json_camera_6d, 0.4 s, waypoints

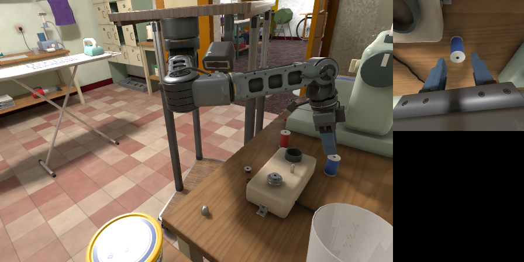R 394 42 659, 33 89 32, 50 -45 74, 48. Camera 1370, -7 -87 -49
{"arm": {"position": [0.394, 0.042, 0.659], "rotation": [-0.797, 0.085, 0.598, 0.504, -0.454, 0.735], "gripper": 0.048}}

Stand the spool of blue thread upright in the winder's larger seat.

{"arm": {"position": [0.411, 0.086, 0.674], "rotation": [-0.797, 0.085, 0.599, 0.504, -0.453, 0.735], "gripper": 0.048}}
